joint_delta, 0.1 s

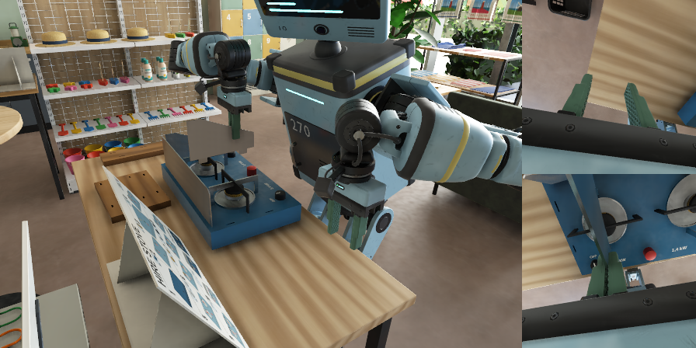R joints 120 22 -79 117 109 -98 100, 332 -45 260, 0 0 -100, -3 -100 0, 2. L joints 142 83 -110 125 101 -100 45, 341 403 216, 0 1 -100, 6 -100 -1, 46. Torso joints 476. Base. Camera 745 779 614, -46 -76 -46, -86 52 0

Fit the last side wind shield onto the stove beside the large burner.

R512413492458495519544498 L501501501501501499500500
